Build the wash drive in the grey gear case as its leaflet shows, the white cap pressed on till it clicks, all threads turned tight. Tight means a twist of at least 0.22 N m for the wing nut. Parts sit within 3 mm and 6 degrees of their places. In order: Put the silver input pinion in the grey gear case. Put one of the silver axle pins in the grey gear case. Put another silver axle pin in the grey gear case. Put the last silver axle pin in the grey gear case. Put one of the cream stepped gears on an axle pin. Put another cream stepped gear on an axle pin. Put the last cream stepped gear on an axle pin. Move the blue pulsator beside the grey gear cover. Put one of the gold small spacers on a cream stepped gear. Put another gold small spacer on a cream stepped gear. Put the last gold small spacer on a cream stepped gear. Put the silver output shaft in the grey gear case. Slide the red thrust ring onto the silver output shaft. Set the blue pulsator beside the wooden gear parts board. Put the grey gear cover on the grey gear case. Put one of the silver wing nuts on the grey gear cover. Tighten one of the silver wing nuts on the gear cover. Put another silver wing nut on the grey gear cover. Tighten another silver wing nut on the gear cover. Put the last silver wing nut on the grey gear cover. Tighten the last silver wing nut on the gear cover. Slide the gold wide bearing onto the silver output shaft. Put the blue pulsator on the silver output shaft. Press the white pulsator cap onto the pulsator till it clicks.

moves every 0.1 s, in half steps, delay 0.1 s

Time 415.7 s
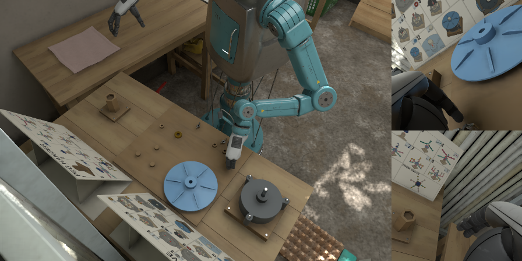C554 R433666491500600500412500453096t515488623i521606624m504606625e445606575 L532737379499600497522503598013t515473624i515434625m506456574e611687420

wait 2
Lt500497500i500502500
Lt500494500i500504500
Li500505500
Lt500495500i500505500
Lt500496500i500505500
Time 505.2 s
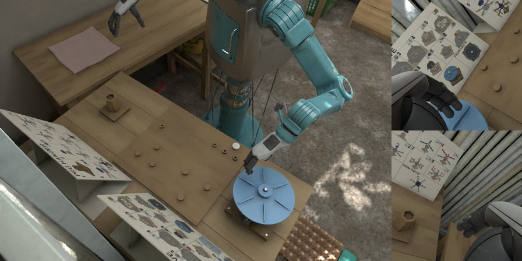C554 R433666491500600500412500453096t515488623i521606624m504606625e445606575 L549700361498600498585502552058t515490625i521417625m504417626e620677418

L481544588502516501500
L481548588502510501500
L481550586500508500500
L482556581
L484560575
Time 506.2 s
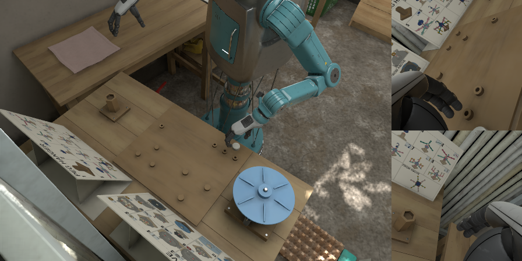C554 R433666491500600500412500453096t515488623i521606624m504606625e445606575 L541728400498600500592502538058t515490625i521417625m504417626e623686448

hold
L500500500
hold
L498502499t500497500i500503500m501503500
L500514497t500494500i500505500m501505500
L501526496m500505500
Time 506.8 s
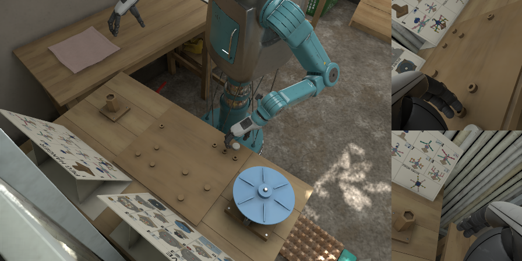C554 R433666491500600500412500453096t515488623i521606624m504606625e445606575 L540731401498600500593502538056t515489625i521418625m504418626e623687450

L503530497t500495500i500504500m500505500
L501524498t500498500m500501500
L500514500t500489498i500508499m500504499
Lt500498500i500502500m500502500
Lt500501500i500499500m500501500
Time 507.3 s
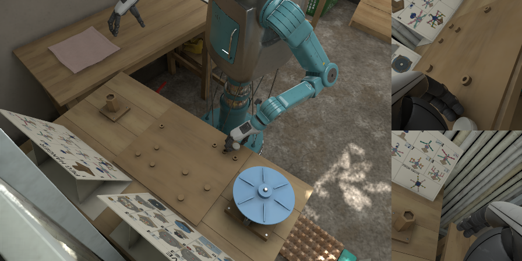C554 R433666491500600500412500453096t515488623i521606624m504606625e445606575 L541737400498600500593502538039t515479624i521426625m504424625e622687450

Lm500499500
Lt500498500i500503500m500503500
Lt500495500i500505500m500505500
hold
Lt500496500i500505500m500505500
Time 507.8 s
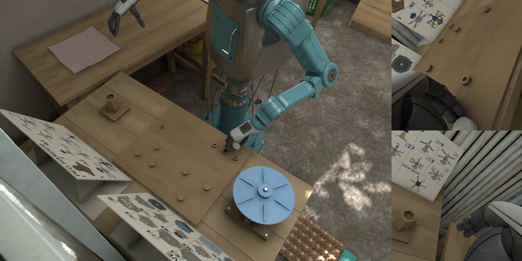C554 R433666491500600500412500453096t515488623i521606624m504606625e445606575 L541737400498600500593502538035t515479624i521428625m504428625e622688450

Lt500496500i500505500m500505500
Lt500496500i500505500m500505500
Lt500496500i500505500m500505500
Lt500499500i500501500m500501500
Lt501487497i499508498m500504498
Lt502474492i499515495m500507497
Lt503466487i499521492m500511495
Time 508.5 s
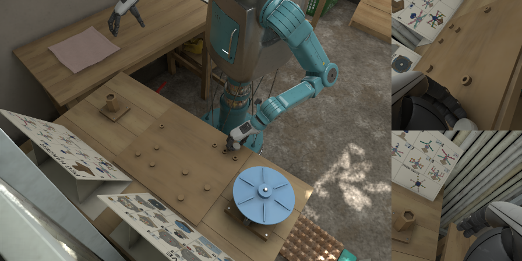C554 R433666491500600500412500453096t515488623i521606624m504606625e445606575 L541737400498600500593502538026t516475625i521434626m504434626e622688450

Lt503468487
Lt503468487i499522492m501513495
hold
hold
L501484498i498521492
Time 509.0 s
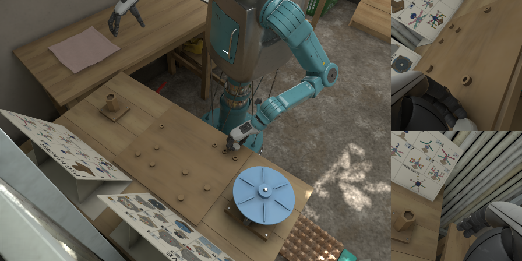C554 R433666491500600500412500453096t515488623i521606624m504606625e445606575 L541737400498600500593502538022t516472624i522435625m504434625e622687450

L501462493500498500500e499500494
L505442475500494500500
L509432458500490500500
L512430442500488500500
L515432432500486500500
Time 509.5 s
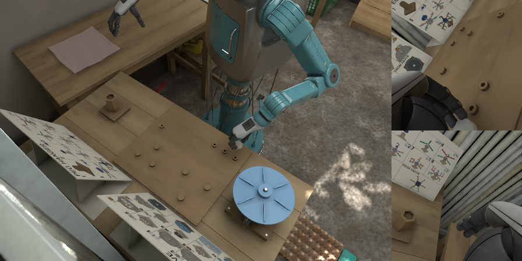C554 R433666491500600500412500453096t515488623i521606624m504606625e445606575 L542726395498600500591502542021t516472624i522436625m504434625e623687446

L516436425500486500500
L517440420500484500500
L518444416500484500500
L519448414500484500500
L519452414498482499500
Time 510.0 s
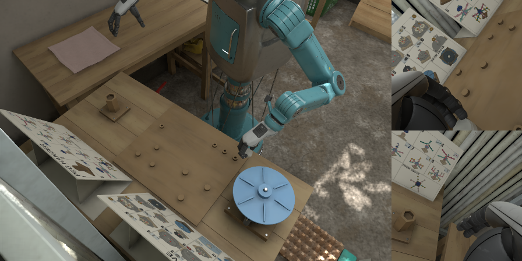C554 R433666491500600500412500453096t515488623i521606624m504606625e445606575 L546709375498600500584502554021t516472624i522436625m504434625e621683429

L519454412498482499500
L520458410498482499500
L519462412500482500500
L517470418500482500500
L516480428498484499500
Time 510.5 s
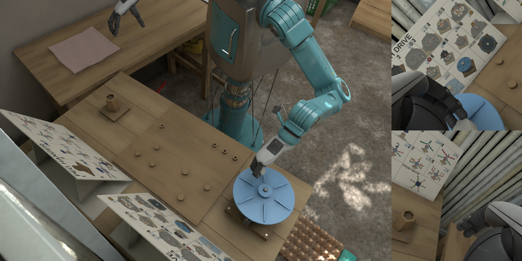C554 R433666491500600500412500453096t515488623i521606624m504606625e445606575 L551697351498600500574502567021t516472624i522436625m504434625e617677413

L514496446498488499500
L508508465
L503508484498496499500
hold
L500500500
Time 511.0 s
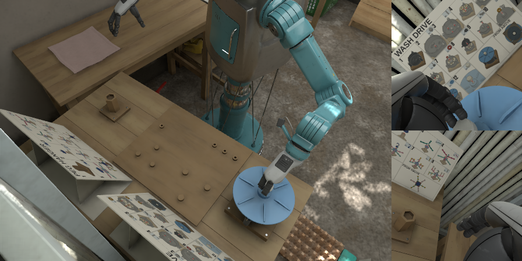C554 R433666491500600500412500453096t515488623i521606624m504606625e445606575 L554695338499600500568501574021t516472624i522436625m504434625e615673406

hold
hold
L500504500499500504500
L499508502499500507500
L499510502
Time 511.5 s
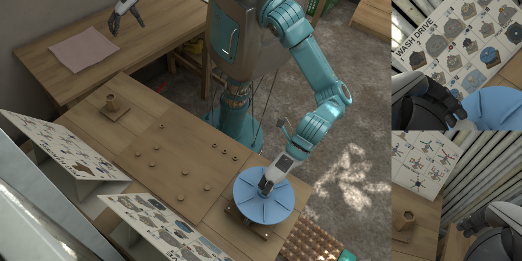C554 R433666491500600500412500453096t515488623i521606624m504606625e445606575 L554696338497600499567503574021t516472624i522436625m504434625e615674407

L500510500
L500510500
L500510500
L500512500
L500512500
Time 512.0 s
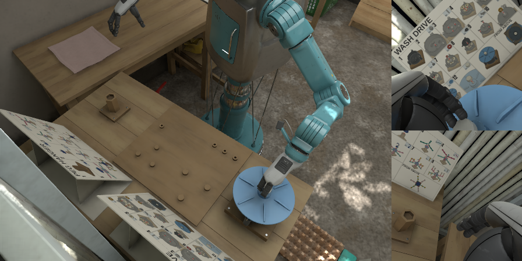C554 R433666491500600500412500453096t515488623i521606624m504606625e445606575 L554699338496600499567504574021t516472624i522436625m504434625e615675409

L500510500
L500510500
L500510500
L500510500
L500514500
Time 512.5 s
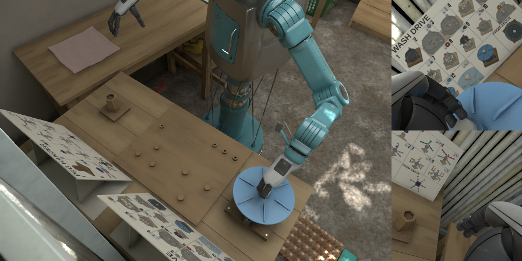C554 R433666491500600500412500453096t515488623i521606624m504606625e445606575 L554701338496600499567504574022t516472624i522436625m504434625e614676409

L500518500
L502522501503500500500
L502524501
L500502497500500500500
L501500498501500498500
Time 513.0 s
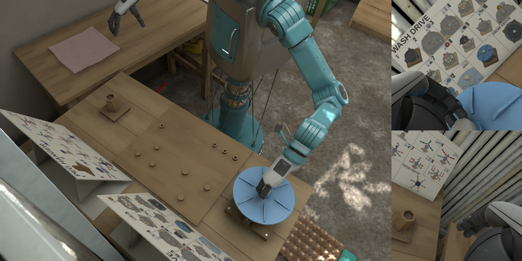C554 R433666491500600500412500453096t515488623i521606624m504606625e445606575 L554702338495600498567505574022t516473624i522436625m504434625e614677410

hold
L502504501
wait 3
L502502501
hold
L502500501
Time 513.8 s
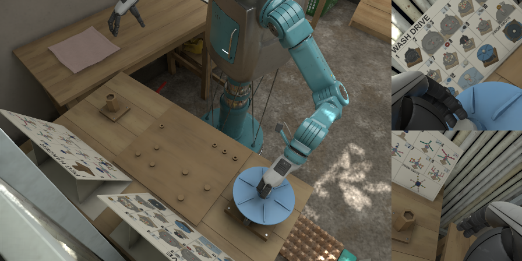C554 R433666491500600500412500453096t515488623i521606624m504606625e445606575 L554701338496600499567504574022t516472624i522436625m504434625e614676409

L500498500
L500496500
L500494500
L500492500
L500492500
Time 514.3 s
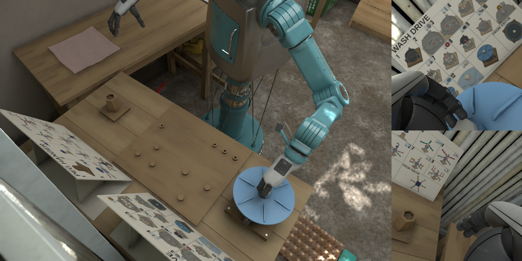C554 R433666491500600500412500453096t515488623i521606624m504606625e445606575 L554701338496600499567504574021t516472624i522436625m504434625e614676409

L500492500
L500490500500500500500
L500490500
L500494500
L500498500t503485494i499511496m500506499
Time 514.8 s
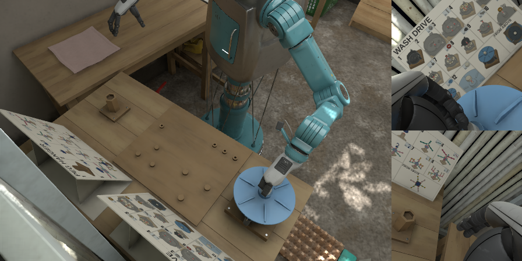C554 R433666491500600500412500453096t515488623i521606624m504606625e445606575 L554699338496600499567504574000t515454618i521447622m505445621e614676409

L500498500i499512496
L500498500t500510506i500495503m500497504
Lt500508506i500497503m500498504
Lt500505504i500499502m500500503
L500500500t500498501i500503501m500503501
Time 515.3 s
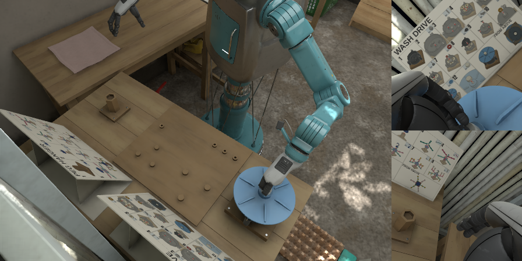C554 R433666491500600500412500453096t515488623i521606624m504606625e445606575 L554698338496600499567504574002t515461624i521443625m504444625e614675408

Lt500507500i500495500m500494500
L500502500t500514500i500489500m500487500
Lt500519500i500483500m500482500
Lt500519500i500482500m500483500
Lt500519500i500482500m500482500
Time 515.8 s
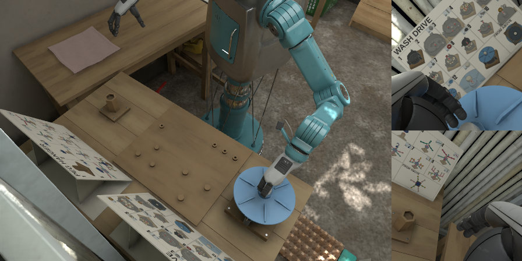C554 R433666491500600500412500453096t515488623i521606624m504606625e445606575 L554699338496600499567504574028t515474624i521432626m504431625e614675408

L500496500t500518500i500482500m500482500
L503486503t500513500
L512470507
L526456516
L544446529
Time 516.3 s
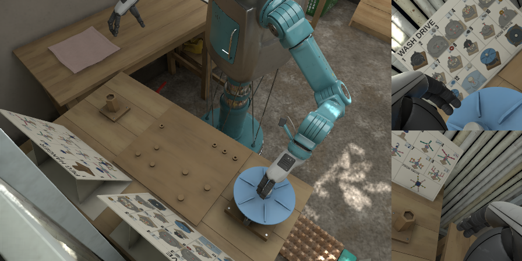C554 R433666491500600500412500453096t515488623i521606624m504606625e445606575 L556694339496600499567504574069t515495625i521411626m504411625e615675408

L559444539500500500500
L568446544
L568454544
L565464541
L554480535
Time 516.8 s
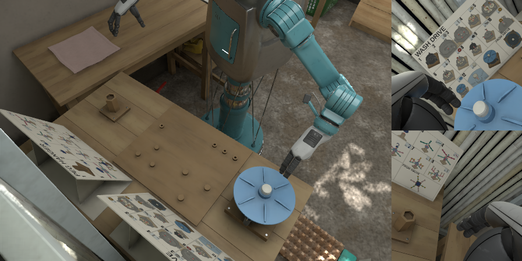C554 R433666491500600500412500453096t515488623i521606624m504606625e445606575 L572680350495600498567505574070t515496625i521411626m504411625e621675415

L538502524
L521512512
L509508505
hold
hold
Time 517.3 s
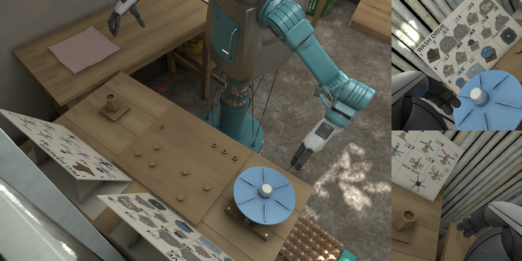C554 R433666491500600500412500453096t515488623i521606624m504606625e445606575 L579680354496600499567504574070t515496625i521411626m504411625e623677421

hold
hold
hold
hold
hold
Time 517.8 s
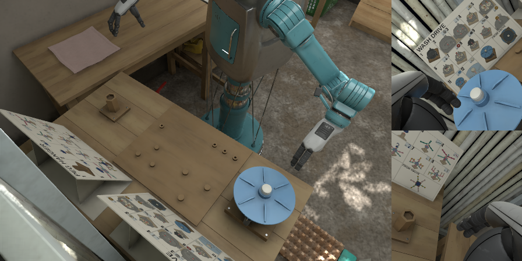C554 R433666491500600500412500453096t515488623i521606624m504606625e445606575 L579680354496600499567504574070t515496625i521411626m504411625e623677421

hold
hold
hold
hold
hold
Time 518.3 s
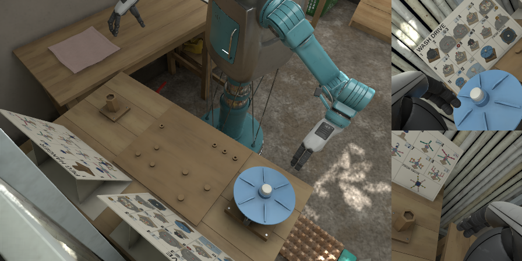C554 R433666491500600500412500453096t515488623i521606624m504606625e445606575 L579680354496600499567504574070t515496625i521411626m504411625e623677421

done
